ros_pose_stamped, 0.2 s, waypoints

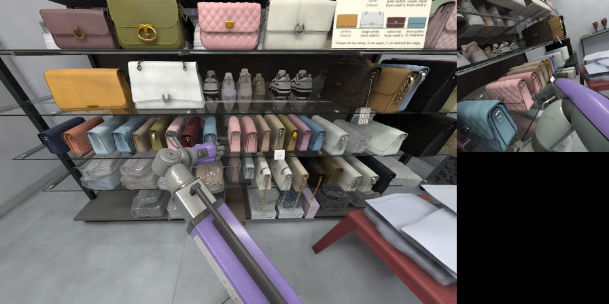R 598 235 763, 87 2 -49, 11 -98 15, 78, tips 15 1 122, 21 94 122, 4 94 123, -13 95 119, -28 92 103. Base. Head -2 33. Camera 44 169 1102, 84 -3 -55, -3 -100 0
pose: {position: {x: 0.5982, y: 0.2350, z: 0.7626}, orientation: {x: 0.860, y: 0.084, z: 0.502, w: 0.036}}
gripper: {position: 0.0781}
thumb: {thumb_x: 0.0148, thumb_y: 0.0008, thumb_z: 0.1220}
index: {index_x: 0.0212, index_y: 0.0936, index_z: 0.1219}
middle: {middle_x: 0.0040, middle_y: 0.0941, middle_z: 0.1229}
ring: {ring_x: -0.0127, ring_y: 0.0949, ring_z: 0.1192}
little: {little_x: -0.0277, little_y: 0.0921, little_z: 0.1028}
base: {forward: 0.0000, left: 0.0000, turn_left: 0.000}
head: {pan: -0.031, tilt: 0.580}

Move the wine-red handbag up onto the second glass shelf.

pose: {position: {x: 0.6147, y: 0.2723, z: 0.7573}, orientation: {x: 0.818, y: 0.052, z: 0.572, w: 0.027}}
gripper: {position: 0.0783}
thumb: {thumb_x: 0.0146, thumb_y: 0.0005, thumb_z: 0.1220}
index: {index_x: 0.0212, index_y: 0.0937, index_z: 0.1227}
middle: {middle_x: 0.0037, middle_y: 0.0947, middle_z: 0.1229}
ring: {ring_x: -0.0127, ring_y: 0.0948, ring_z: 0.1193}
little: {little_x: -0.0277, little_y: 0.0924, little_z: 0.1028}
head: {pan: -0.032, tilt: 0.580}
